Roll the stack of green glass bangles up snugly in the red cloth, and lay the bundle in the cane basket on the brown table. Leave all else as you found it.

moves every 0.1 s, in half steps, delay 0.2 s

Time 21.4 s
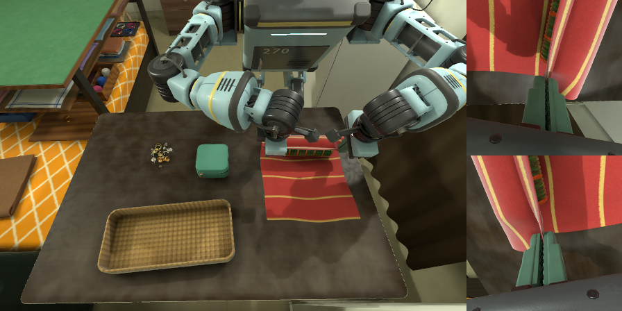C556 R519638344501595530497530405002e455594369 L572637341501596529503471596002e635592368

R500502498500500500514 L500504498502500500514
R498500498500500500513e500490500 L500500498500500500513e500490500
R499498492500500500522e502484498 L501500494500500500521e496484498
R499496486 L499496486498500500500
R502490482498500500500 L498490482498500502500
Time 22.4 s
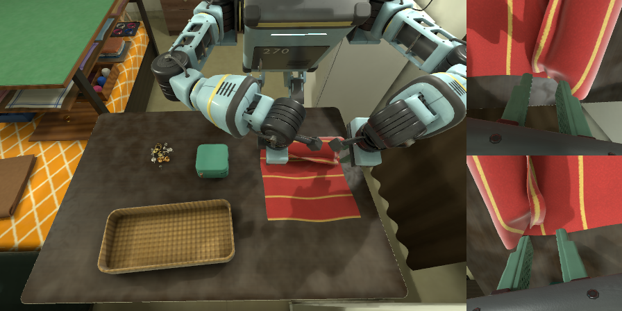C556 R520635338506596528497528404025e456591368 L571634336497596529503471596027e634590367

R555498533476502476490e475506510 L452500538480498524489e533508513
R553508535480502478500 L452506538480498522500
R545506530482502482500 L459506532482498520500
R534504521487502487500 L470504523489498515500
R521502514493500491500 L481502514493500509500
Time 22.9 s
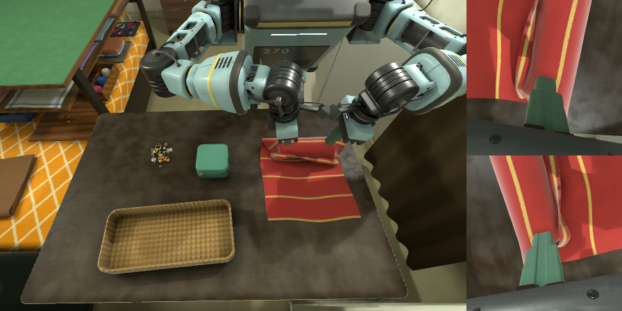C556 R532631345524597506497507400000e450591371 L560630344477597508504493600000e642590370

R509502507496500496500 L491502507
hold
hold
R498500498
hold
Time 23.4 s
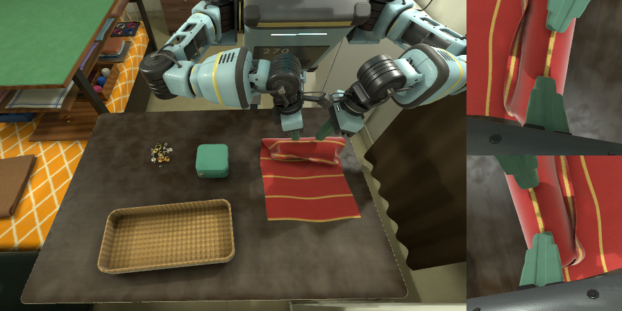C556 R538631349531595499496500400000e449593371 L555631348469595501504500600000e644592371

hold
hold
R501504506 L500498502
R501510514 L500498504
R500518520 L499500506
R500520520 L501506506
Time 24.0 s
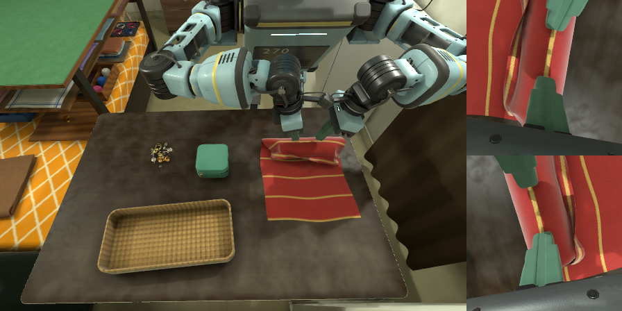C556 R538632349531595499496500400000e449593371 L555631348469595501504500600000e644592371

R501518512 L502508504
R500514502 L500508502
R499508484 L498504498
R499504468 L499502494
R498506458
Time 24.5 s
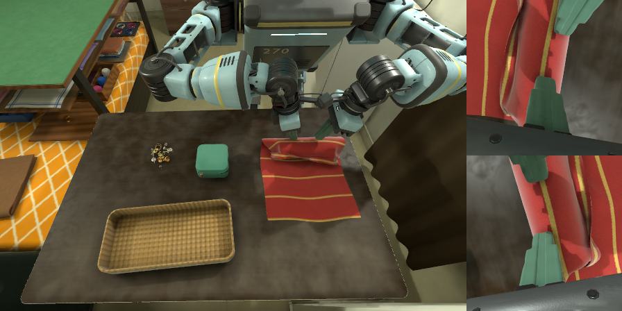C556 R538636352531595499496500400000e447596372 L555632349469595501504500600000e645593371

R498506456 L500506496
R498508458e513496495 L500520504
R498508458 L501532508
R496510455498500502500 L501522492
R498510458494500501500 L499506470
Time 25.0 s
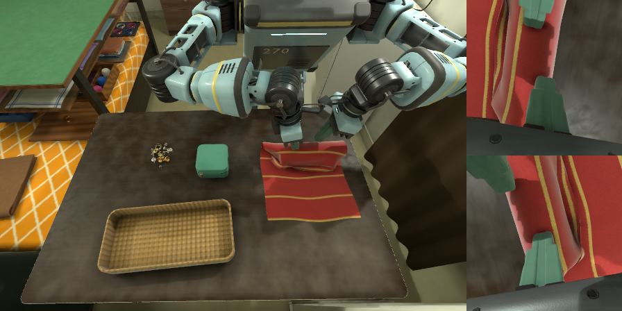C556 R537635342531595499497500400000e450595371 L555634349469595501504500600000e644594371

R498510458490500501500 L498496458
R498510460490500501500 L498498456
R498494474494500501500 L498500456
R501476494 L498502458498498500500e485494493
R501476528506500501500 L498504458494498499500e490490495
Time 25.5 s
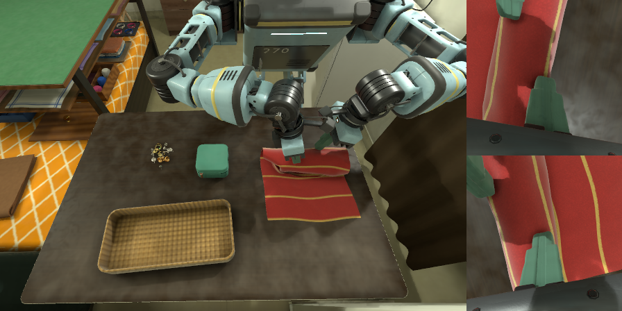C556 R537636331531595493497494400000e453595370 L555636342469595502504500600000e642595371

R501494552514500499500 L500508456490500499500e488498495
R502518546512500499500 L500510456488500499500e492502497
R502532524 L500510458488500499500
R501522494498500500500 L500512458488500499500
R499506470494500499500 L500514456488500499500
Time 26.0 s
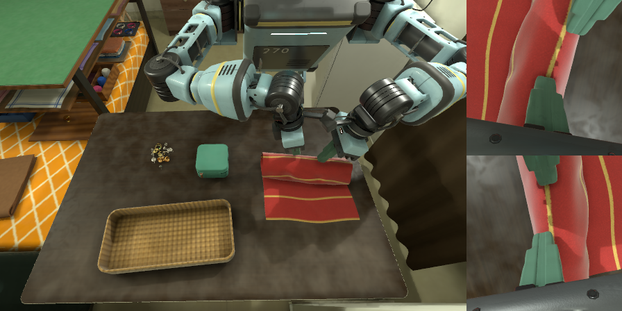C556 R537634338531595498496499400000e452595370 L554634331469595495503506600000e639593369

R498496458492500499500 L502518456488500499500
R498498456490500501500e506488497 L502518458488500499500
R500500454488500501500 L500506474
R500500456488500501500 L500490496
R500498458488500501500 L501486528508500499500
